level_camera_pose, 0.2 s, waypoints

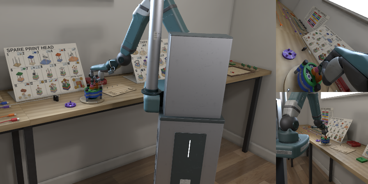R -227 457 1433, -32 94 14, -86 -35 37, 0, tips 21 44 81, 17 49 125, 6 44 75. Base. Camera 558, 1 33 94, 100 -4 0
R443614608468594514414465537000t500500500i500500500m500500500 B500500500

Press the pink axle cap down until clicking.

R443616608470595513413467537000
